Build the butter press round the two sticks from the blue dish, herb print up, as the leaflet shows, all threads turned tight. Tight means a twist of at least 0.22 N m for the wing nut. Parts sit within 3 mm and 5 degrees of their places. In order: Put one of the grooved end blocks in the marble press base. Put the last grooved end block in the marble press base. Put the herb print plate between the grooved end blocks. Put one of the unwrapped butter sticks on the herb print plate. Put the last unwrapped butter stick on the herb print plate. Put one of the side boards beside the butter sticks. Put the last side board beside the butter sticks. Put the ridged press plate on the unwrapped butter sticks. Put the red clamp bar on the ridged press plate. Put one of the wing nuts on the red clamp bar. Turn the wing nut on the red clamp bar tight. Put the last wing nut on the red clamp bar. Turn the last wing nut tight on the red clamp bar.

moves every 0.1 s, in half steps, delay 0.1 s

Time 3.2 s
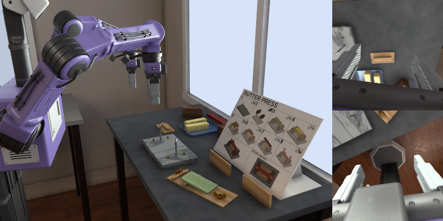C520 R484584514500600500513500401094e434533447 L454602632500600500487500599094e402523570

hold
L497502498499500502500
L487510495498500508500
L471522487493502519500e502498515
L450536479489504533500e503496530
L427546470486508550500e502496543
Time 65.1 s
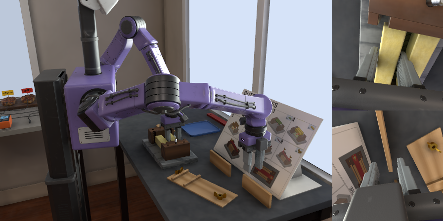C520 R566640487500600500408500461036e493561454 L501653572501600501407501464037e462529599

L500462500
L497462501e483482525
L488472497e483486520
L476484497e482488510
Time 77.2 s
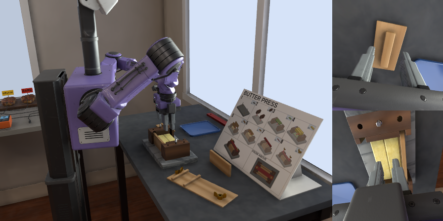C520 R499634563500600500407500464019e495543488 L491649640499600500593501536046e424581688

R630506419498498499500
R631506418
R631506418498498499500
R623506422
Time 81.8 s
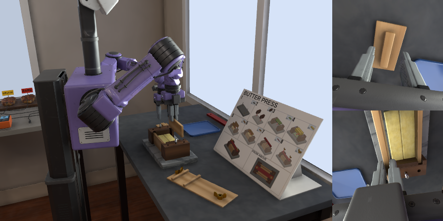C520 R502630580500600500407500464009e495543502 L492649641499600500593501536046e424581688

R500502500
hold
hold
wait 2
R498502499
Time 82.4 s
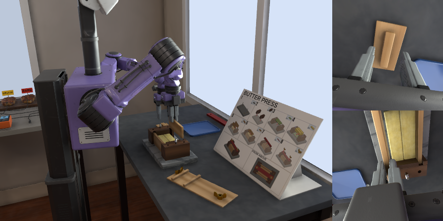C520 R502630580500600500407500464009e496544502 L492649640499600500593501536046e424581688

R500504500
R500508500
R500510500
R501512498
R501512498
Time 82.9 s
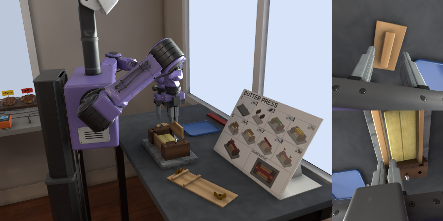C520 R502632580500600500407500464009e496544502 L492649641499600500593501536046e424581688

R500510500
R500506500
hold
hold
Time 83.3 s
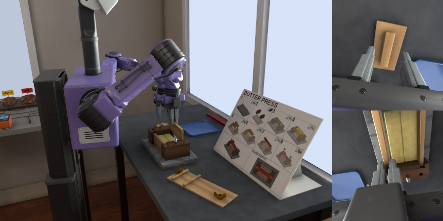C520 R502633580500600500407500464009e497545503 L492649640499600500593501536046e424581688

hold
R500516500
R500532500
R500548500
R500552500
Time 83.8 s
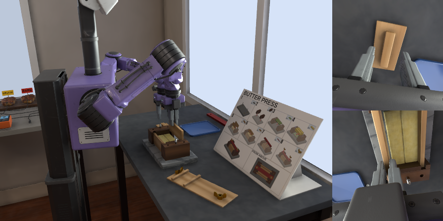C520 R502636580500600500407500464009e497546503 L491649640499600500593501536046e424581688

R500546500
R500540500e505512515
R500530500
R500524500
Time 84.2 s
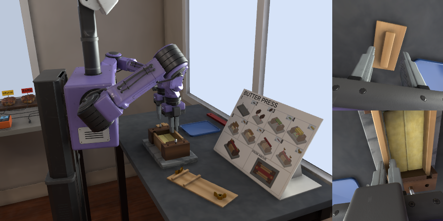C520 R502644580500600500407500464009e499550505 L492649641499600500593501536046e424581688

R500516500
hold
hold
hold
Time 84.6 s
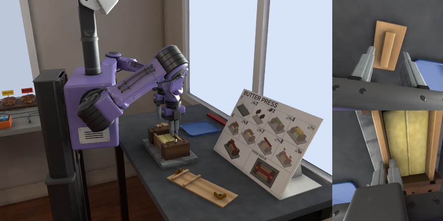C520 R502647580500600500407500464009e499551507 L492649641499600500593501536046e424581688

R501500498500500500510 L500518500500500500490
L501536498500500500488
L501550498
R500496500 L501550498
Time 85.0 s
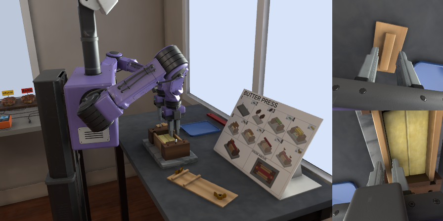C520 R502647580500600500407500464019e499551507 L492653640499600500593501536034e425580688

R498476499 L500546500
R498452499 L500540500499502497500
R498440499 L498526499
R498440499 L498514499
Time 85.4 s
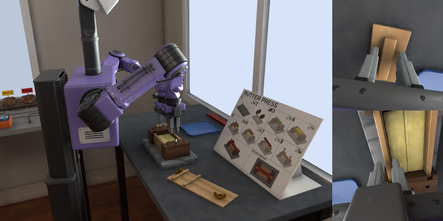C520 R502642580500600500407500464019e499549506 L492661640499600500593501536034e428579688

R500458500 L498504499500500500500
hold
hold
hold
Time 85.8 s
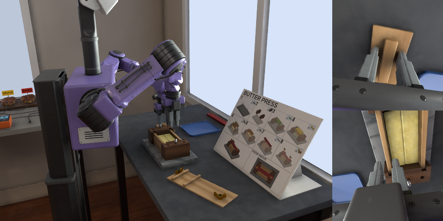C520 R502636580500600500407500464019e497546503 L491662640500600500594501535034e428580688

hold
hold
R503478488500502500540 L500500500500500500466
R510460471500506500540
R525464431500514500540
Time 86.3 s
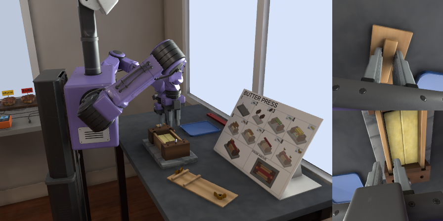C520 R502634579500600500406500465040e497546503 L492662640500600500594501535019e428580688

R537486392500522500513e489482402
R548508361500526500500e485490381
R551516349500530500500e477496374 L501496498
R551518344500530500500 L500476500
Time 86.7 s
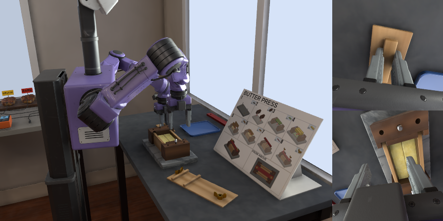C520 R509632561500600501403500477068e495542488 L492662640500600500594501535019e428579688

R551518344497530501500 L500448500
R551518344497530501500 L499410497
R551518344497530501500 L500384488
R551518344498530499500 L500376461
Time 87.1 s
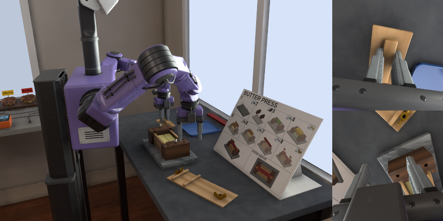C520 R518635535500600501400500494068e490544467 L492652640500600500593500535019e425581688

R552518343498532499500 L503384429e539406481
R554520344498532499500 L502414392e572376462
R555520342497532501500e447530426 L503444367e595368443
R555520342497530501500e449532437 L503470350e609376423
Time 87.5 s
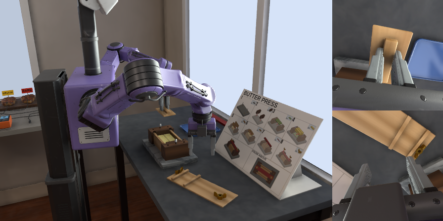C520 R527638509500600501401500512068e481549449 L492634628500600501593500536019e430568686

R552522347497530501500e456532445 L505480344e613392409
R545540366498526499500e469536458 L504486342e611410396
R536558393498520499500 L504486342e605426388
R522568432498512499500 L502488341e595440380
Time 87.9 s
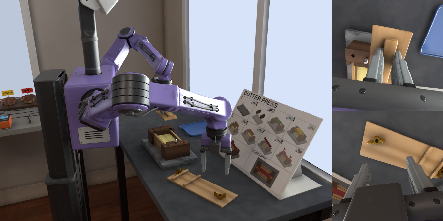C520 R535642485500600501404500529068e473555439 L493630603500600501593500536019e448548671

R512564465 L504492346e587454378
R503544488 L501516370e578476390
L500542400e569498408
L499560439
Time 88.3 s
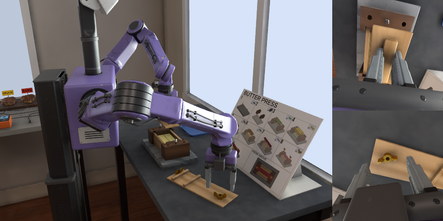C520 R537652479500600500405500532068e474560437 L494630579499600501593500535019e464539651

L499558471
L499542490
hold
hold
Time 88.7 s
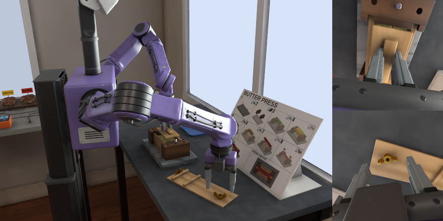C520 R537652479500600500405500532068e474560437 L494639573499600500593501536019e471541642

hold
hold
hold
L500508500
L500516500
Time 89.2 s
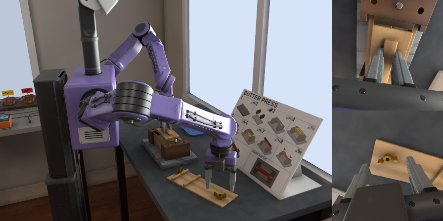C520 R537652479500600500405500532068e474560437 L494639573499600500594501535019e472541642

L500526500
L500530500
L499528502
L500524500
